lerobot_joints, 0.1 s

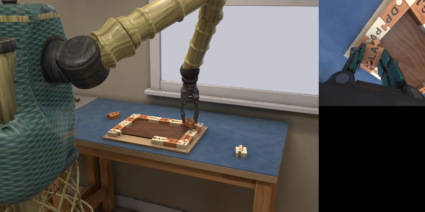R joints 129 41 11 109 -68 -37 17, 669 -413 84, 1 -1 -100, -32 95 -1, 43. Torso joints 717. Base. Camera -841 -752 678, 90 29 -33, 30 -95 -1
{"j1.pos": 129.4, "j2.pos": 40.6, "j3.pos": 10.9, "j4.pos": 108.7, "j5.pos": -67.9, "j6.pos": -36.8, "j7.pos": 17.5, "grip.pos": 38, "t1.pos": 717.5, "forward.pos": 0.0, "left.pos": 0.0, "turn_left.pos": 0.0}

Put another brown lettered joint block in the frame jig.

{"j1.pos": 130.4, "j2.pos": 39.7, "j3.pos": 11.3, "j4.pos": 115.5, "j5.pos": -73.6, "j6.pos": -35.1, "j7.pos": 9.3, "grip.pos": 30, "t1.pos": 718.7, "forward.pos": 0.0, "left.pos": 0.0, "turn_left.pos": 0.0}
